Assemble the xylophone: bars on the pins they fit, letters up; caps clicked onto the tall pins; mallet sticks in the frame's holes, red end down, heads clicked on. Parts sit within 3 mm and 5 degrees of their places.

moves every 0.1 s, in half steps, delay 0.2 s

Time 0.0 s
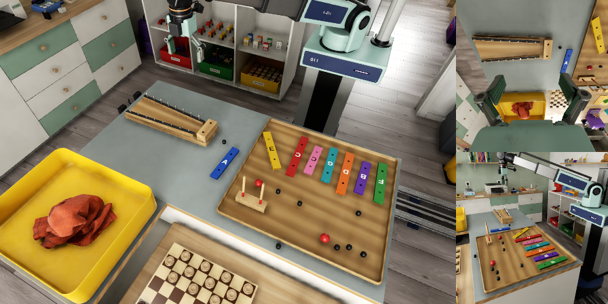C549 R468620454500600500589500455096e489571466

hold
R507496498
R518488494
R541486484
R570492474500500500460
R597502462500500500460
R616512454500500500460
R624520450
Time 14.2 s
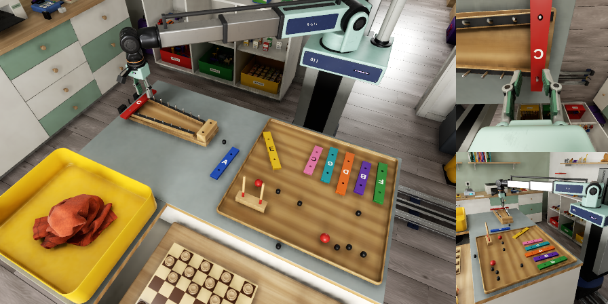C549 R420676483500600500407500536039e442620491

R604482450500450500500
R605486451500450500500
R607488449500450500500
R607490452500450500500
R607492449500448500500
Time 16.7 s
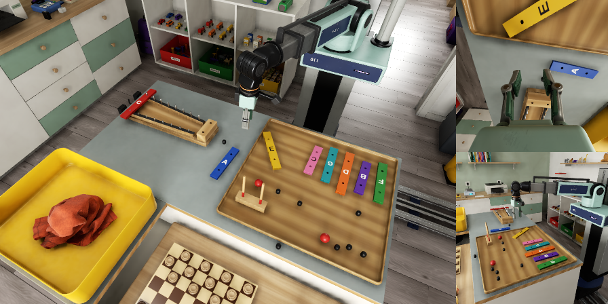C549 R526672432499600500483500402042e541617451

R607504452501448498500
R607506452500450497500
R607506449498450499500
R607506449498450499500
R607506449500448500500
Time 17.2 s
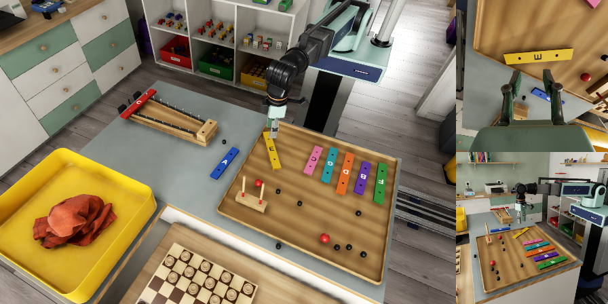C549 R547673422500600500518500402042e559618443

R608506451500450500500
R605506451498450499500
R605506451498450499500
R605508451500448497500
R607508449501448498500
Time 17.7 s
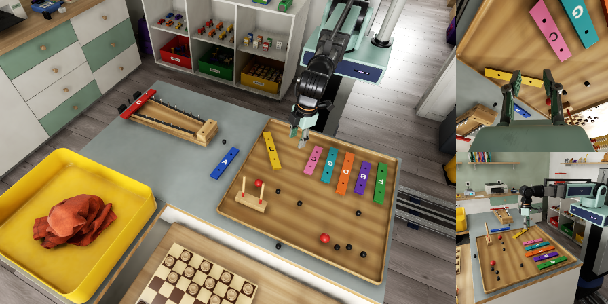C549 R566675412499600500548500412042e577619435

R607510449500450500500
R607510449500450500500
R607512452498450499500
R604514452498450499500
R597518455500454497500
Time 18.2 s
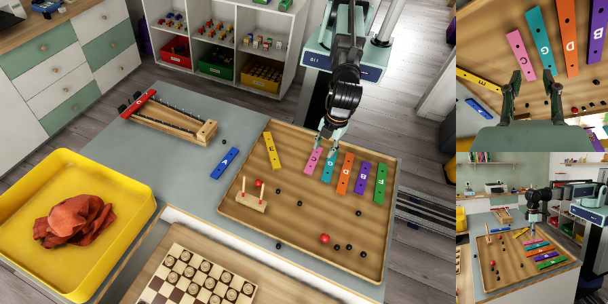C549 R588676402499600500575501434042e594620426

R588520460501460498500
R568522469501472498500
R547520479500484500500
R526514487
hold
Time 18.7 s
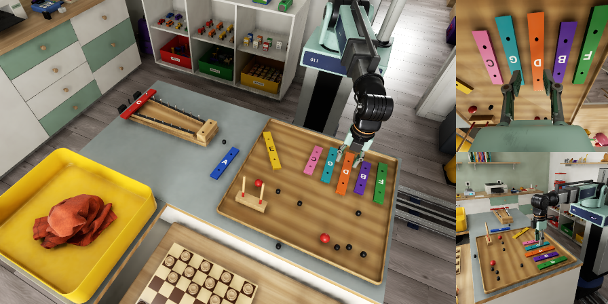C549 R604680394500600501590501455042e607624419

hold
hold
hold
R500518503
R500536503
R499552504
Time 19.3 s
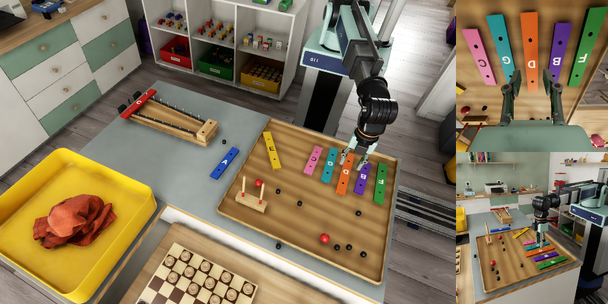C549 R605682394500600500590500456042e608625418

R499556502
R499548502
R500536500
R500520500
hold
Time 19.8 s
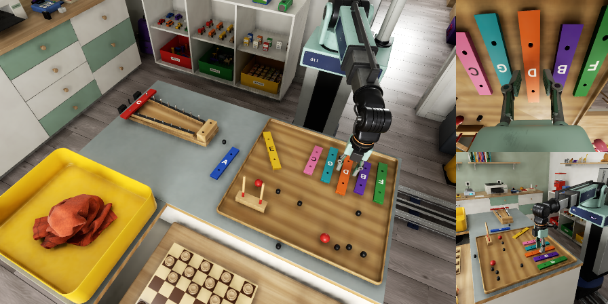C549 R605692394500600500590500456042e608633418

hold
hold
R500500500500500500460
R500500500500500500460
R500500500500500500460
hold
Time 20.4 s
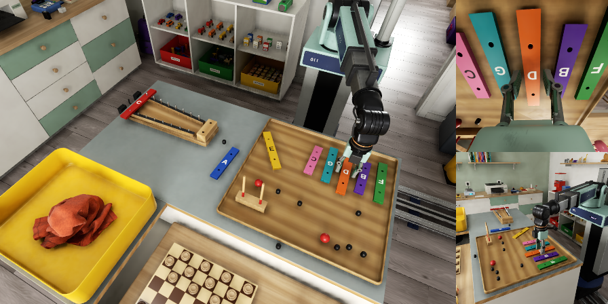C549 R605693394500600500590500456029e608634419

hold
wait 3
R500484500
R496468502
R477450510500510500500
R454444520500520500500
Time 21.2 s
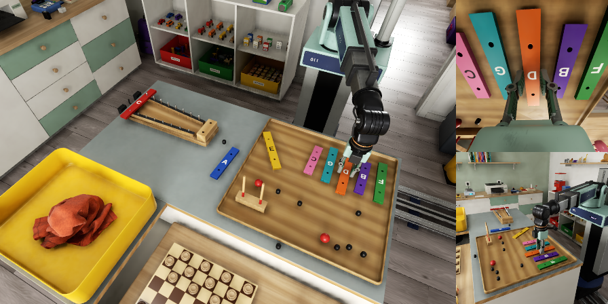C549 R605692394500600500590500456029e608632419

R428446530500534500500
R412456537500544500500
R402466540500550500500
R397474543500552500500
R396480545500552500500
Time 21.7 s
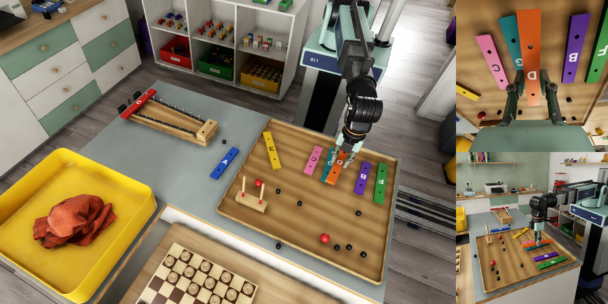C549 R592681400500600500578500437029e597624424

R396482545500552500500
R396484545502552501500
R394486543502552501500
R393488545502552501500
R393490545499552502500
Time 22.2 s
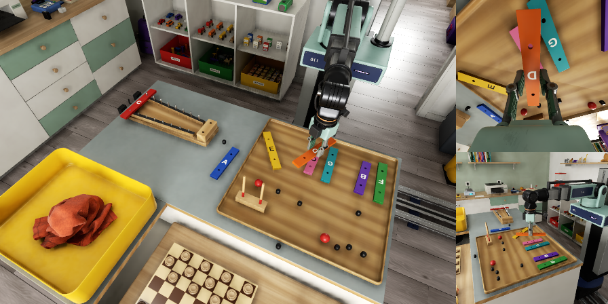C549 R573677408501600500554500416029e580621432

R393490545499552502500
R394490543499552502500
R394492543502552501500
R394492543502552501500
R393492545502552501500
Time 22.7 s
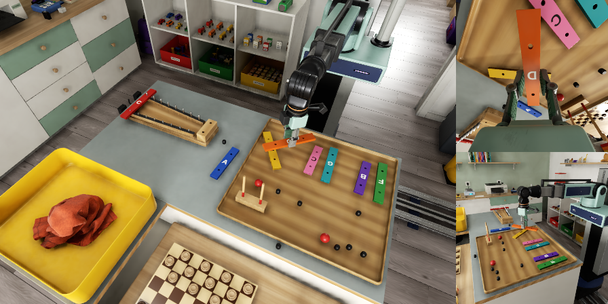C549 R552675417500600499520499402029e562619439

R393492545500554500500
R393494545500554500500
R393496545500552500500
R393496545502552501500
R393496545502552501500
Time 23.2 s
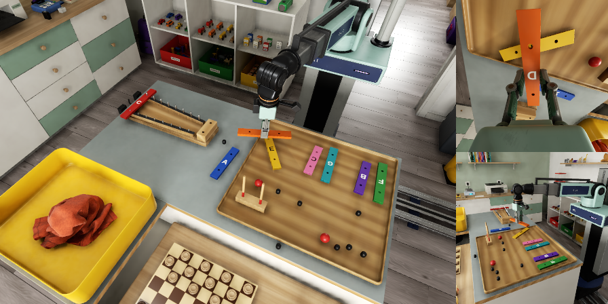C549 R528674427501600500479500402029e544618446

R394496543502552501500
R396496545500552500500
R394496546500552500500
R393496545500552500500
R393496545502552501500
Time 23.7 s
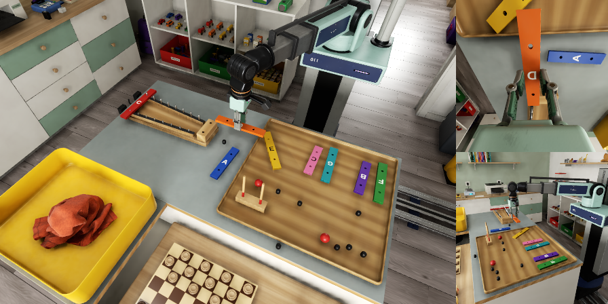C549 R509673435501600500449500414029e525618453

R393496545502552501500
R393496545502552501500
R393498545500552503500
R393498545500552503500
R393498545500552500500
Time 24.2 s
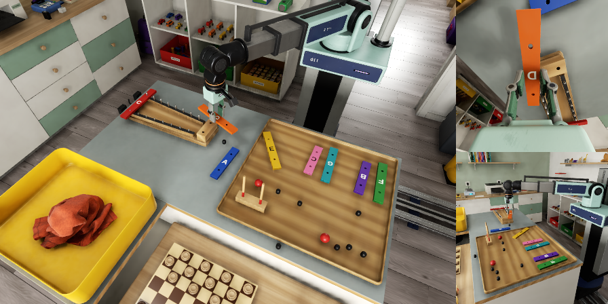C549 R485673445501600500420500441029e505617460

R393498545500552500500
R393498545500552500500
R393500545502554501500
R393500545502554501500
R394500543500552500500
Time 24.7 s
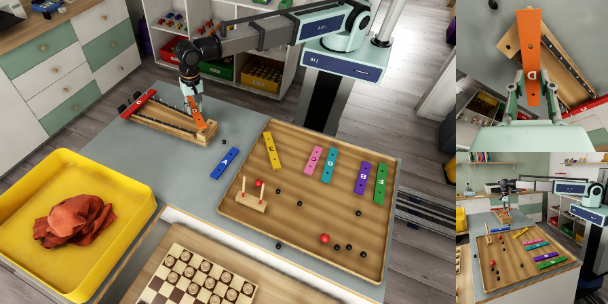C549 R464672455500600500404500473029e485617467

R393500545500552500500
R394502543499552502500
R393502545502552501500
R393504545502552501500
R394506546500552500500
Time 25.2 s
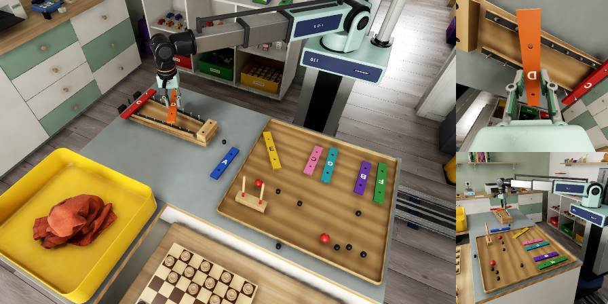C549 R445673463500600500400500506029e465617474

R398508544500550500500
R404510541499546502500
R419514535502536501500
R436516526502526501500
R459516516
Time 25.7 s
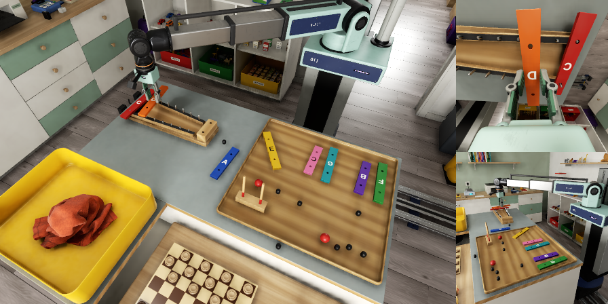C549 R423674472500600500409500542029e446618481

R478512508
hold
hold
hold
R500506500
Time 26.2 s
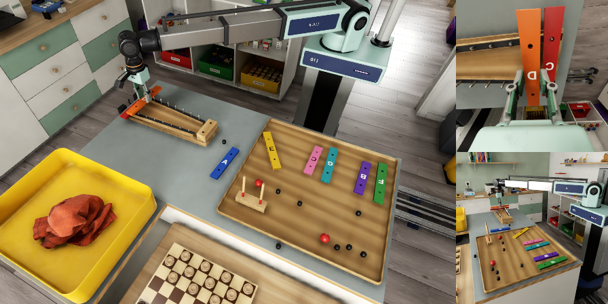C549 R417677474500600500412500548029e441620482

R500512500
R500518500
R500522500
R500524500
R500526500
R500524500
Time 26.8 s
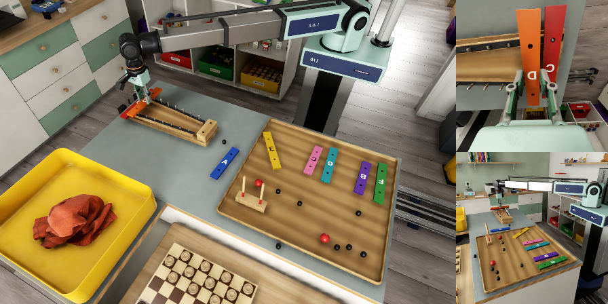C549 R417679474500600501412500548029e441623482

R500520500
hold
R500506500
hold
hold
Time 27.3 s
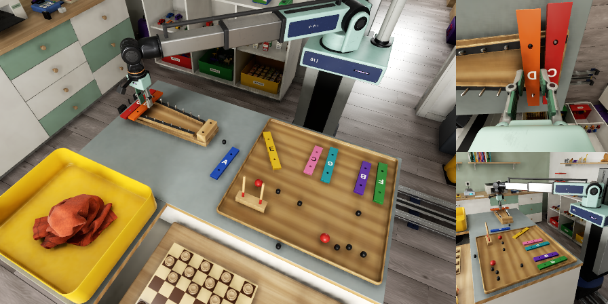C549 R417683474500600501412500547029e441626482

R500500500500500500510
hold
hold
hold
hold
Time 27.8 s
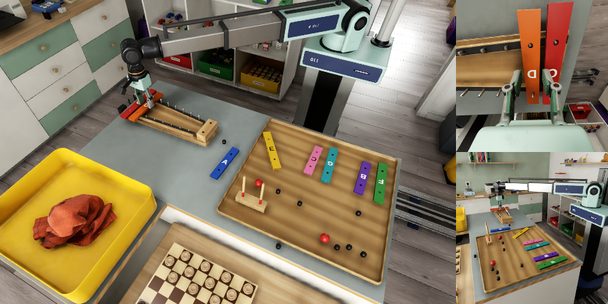C549 R417684475500600500412500547039e441626482

hold
R500486500
R505470497
R531458486500498500500
R564458474500494500503
R598466460500488500500
R619474454500484500500
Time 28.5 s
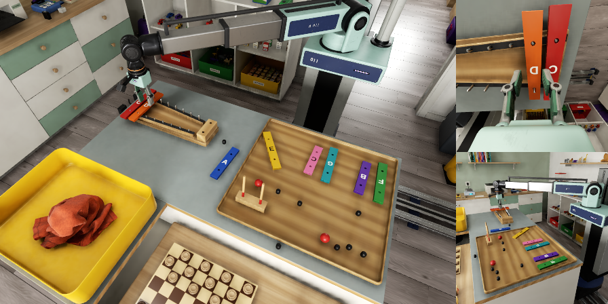C549 R421678473500600500412500547039e445622481

R629482447500482500500
R633488445498480499500
R634492443498480499500
R636496445498480499500
R636498445500480500500
